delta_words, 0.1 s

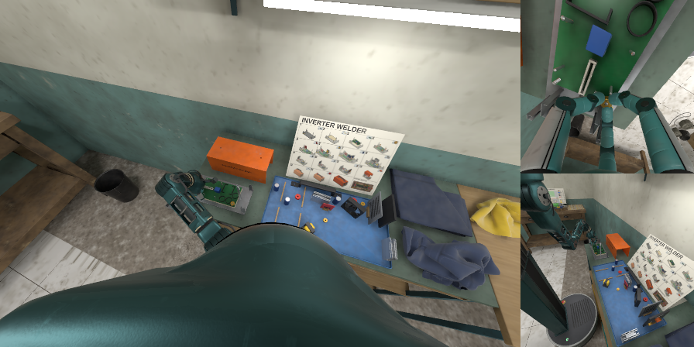R -282 725 354, -6 100 8, -39 5 -92, 10, tips 0 -13 152, 10 6 151, -14 8 152. Base. Camera 764, 0 84 54, 100 0 0

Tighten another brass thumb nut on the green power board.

R left 1 up 2 away 1 tipaway 0 close 10t500501500i499500500m501500500
